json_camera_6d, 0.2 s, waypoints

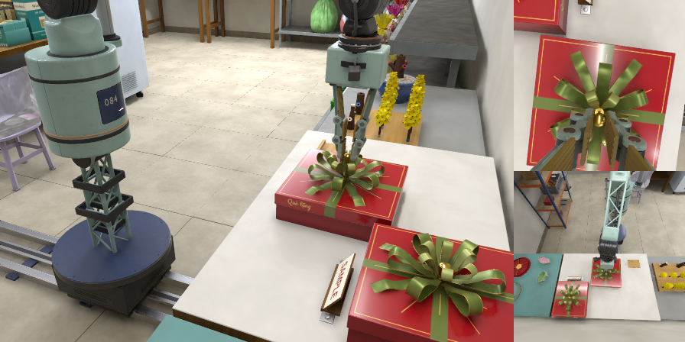R 219 -55 1009, 1 88 48, -91 -20 37, 18. Base. Camera 600, -1 -88 -48
{"arm": {"position": [0.219, -0.055, 1.009], "rotation": [-0.419, 0.438, -0.796, -0.908, -0.196, 0.371], "gripper": 0.018}, "base": [0.000, 0.000, 0.000]}

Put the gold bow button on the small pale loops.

{"arm": {"position": [0.219, -0.039, 1.018], "rotation": [-0.419, 0.437, -0.796, -0.908, -0.192, 0.373], "gripper": 0.015}, "base": [0.000, 0.000, 0.000]}
